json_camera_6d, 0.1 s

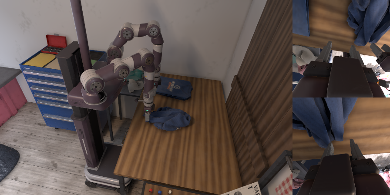R 12 140 1389, -2 77 64, -13 63 -76, 54. L 66 -47 1480, -3 77 64, -19 62 -76, 60. Base. Camera 1865, 3 -77 -64
{"right": {"position": [0.012, 0.140, 1.389], "rotation": [0.992, 0.096, -0.085, -0.127, 0.632, -0.765], "gripper": 0.054}, "left": {"position": [0.066, -0.047, 1.480], "rotation": [0.980, 0.148, -0.129, -0.194, 0.619, -0.761], "gripper": 0.060}, "base": [0.000, 0.000, 0.000]}

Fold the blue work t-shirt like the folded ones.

{"right": {"position": [0.013, 0.162, 1.409], "rotation": [0.982, 0.139, -0.125, -0.184, 0.626, -0.757], "gripper": 0.054}, "left": {"position": [0.051, -0.044, 1.486], "rotation": [0.980, 0.148, -0.129, -0.194, 0.620, -0.760], "gripper": 0.060}, "base": [0.000, 0.000, 0.000]}
